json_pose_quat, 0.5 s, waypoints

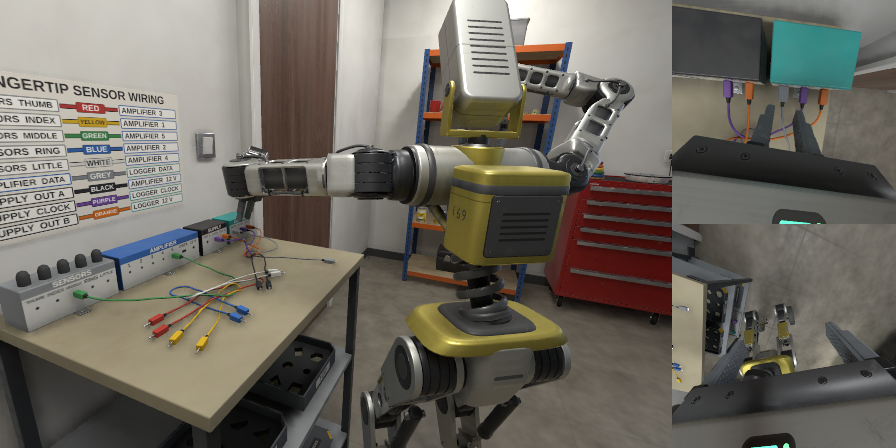R 290 -180 352, 0 0 -100, 0 -100 0, 110. L 531 504 101, 20 23 -95, 76 -66 0, 27. Base. Camera -596 425 388, 94 -20 -27, -20 -98 4
{"right": {"position": [0.290, -0.180, 0.352], "rotation": [0.001, -1.000, 0.000, 0.000], "gripper": 0.110}, "left": {"position": [0.531, 0.504, 0.101], "rotation": [0.065, -0.899, -0.410, -0.142], "gripper": 0.027}, "base": [0.000, 0.000, 0.000]}

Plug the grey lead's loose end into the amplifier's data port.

{"left": {"position": [0.490, 0.444, 0.112], "rotation": [0.017, -0.982, -0.113, -0.152], "gripper": 0.030}}
